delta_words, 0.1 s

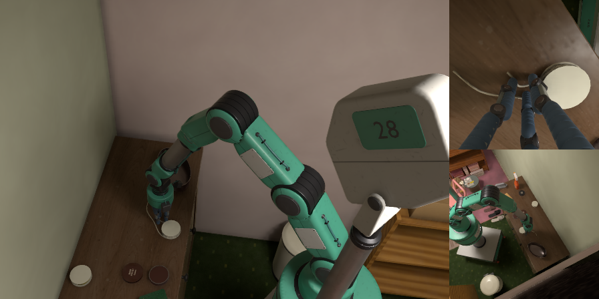R -122 1622 1057, 0 100 0, 100 0 -9, 23. Camera 2440, 6 74 67, 100 -8 0

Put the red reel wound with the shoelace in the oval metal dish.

R up 17 tipaway 0 open 19
